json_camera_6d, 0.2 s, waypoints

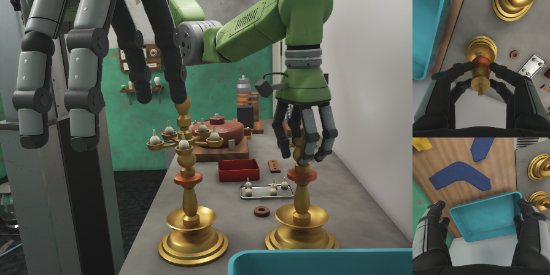R -67 -26 292, 6 96 27, 31 -27 91, 126, tips 18 -74 147, 18 74 147, -18 74 147, -18 -74 147. L 169 26 653, 6 96 27, -40 -22 89, 27, tips 18 21 147, 18 -21 147, -18 -21 147, -18 21 147. Base. Camera 391, -6 -96 -27
{"right": {"position": [-0.067, -0.026, 0.292], "rotation": [-0.950, -0.030, 0.310, 0.307, -0.271, 0.912], "gripper": 0.126, "thumb": [0.018, -0.074, 0.147], "index": [0.018, 0.074, 0.147], "middle": [-0.018, 0.074, 0.147], "ring": [-0.018, -0.074, 0.147]}, "left": {"position": [0.169, 0.026, 0.653], "rotation": [-0.913, 0.161, -0.376, -0.404, -0.223, 0.887], "gripper": 0.027, "thumb": [0.018, 0.021, 0.147], "index": [0.018, -0.021, 0.147], "middle": [-0.018, -0.021, 0.147], "ring": [-0.018, 0.021, 0.147]}, "base": [0.000, 0.000, 0.000]}

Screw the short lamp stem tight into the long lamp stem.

{"right": {"position": [-0.067, -0.026, 0.292], "rotation": [-0.950, -0.030, 0.310, 0.306, -0.271, 0.913], "gripper": 0.126, "thumb": [0.018, -0.074, 0.147], "index": [0.018, 0.074, 0.147], "middle": [-0.018, 0.074, 0.147], "ring": [-0.018, -0.074, 0.147]}, "left": {"position": [0.169, 0.026, 0.653], "rotation": [-0.629, 0.246, -0.737, -0.775, -0.128, 0.619], "gripper": 0.020, "thumb": [0.018, 0.016, 0.147], "index": [0.018, -0.015, 0.147], "middle": [-0.018, -0.016, 0.147], "ring": [-0.018, 0.016, 0.147]}, "base": [0.000, 0.000, 0.000]}
